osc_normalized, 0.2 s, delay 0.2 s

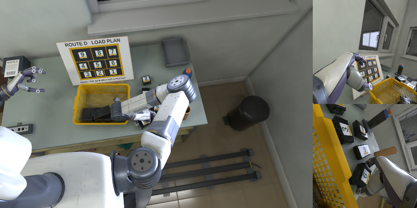R 335 -241 34, -31 -12 -94, 36 -93 0, 77, tips 14 2 124, 24 93 125, 6 94 125, -10 43 56, -22 42 51. L 542 217 251, -1 -89 -46, -82 27 -50, 70, tips 15 -4 124, 24 -89 126, 6 -89 126, -10 -40 66, -21 -39 59. Base. Camera 46 -255 1052, 35 -6 -93, -15 -99 1

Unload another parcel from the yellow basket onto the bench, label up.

[0.032, 0.033, 0.197, 0.015, -0.001, 0.041, -1.00, 0.007, -0.056, -0.006, 0.000, 0.042, 0.001, 0.000, 0.041, 0.000, 0.001, -0.014, 0.026, -0.004, -0.001, 0.015, 0.000, 0.000, 0.000, 0.000, 0.000, 0.000, -0.46, 0.000, 0.000, 0.000, 0.000, 0.000, 0.000, 0.000, 0.000, 0.000, 0.000, 0.000, 0.000, 0.000, 0.000, 0.000, 0.000, 0.000, 0.000]
